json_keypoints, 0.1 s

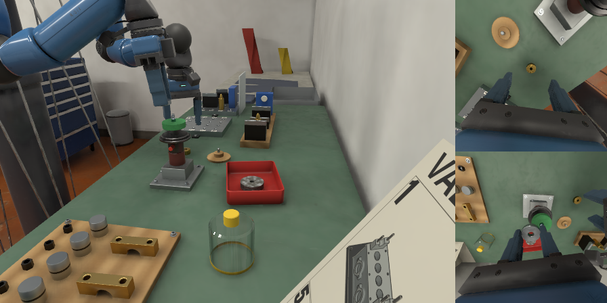R 410 -138 209, 13 2 -99, -22 97 -1, 36. L 384 49 98, -1 0 -100, -84 -54 0, 76. Camera 672 -726 340, -19 91 -38, 98 19 -2
{"right": {"points": [395.4, -140.1, 328.0, 416.7, -165.1, 209.2, 404.2, -110.4, 208.7]}, "left": {"points": [385.0, 48.0, 218.2, 344.1, 22.9, 98.3, 424.8, 74.2, 98.1]}}

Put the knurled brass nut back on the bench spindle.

{"right": {"points": [406.7, -116.2, 311.1, 425.0, -134.4, 191.6, 411.6, -90.4, 191.7]}, "left": {"points": [384.2, 48.7, 181.9, 351.3, 14.3, 61.9, 417.7, 83.0, 62.0]}}
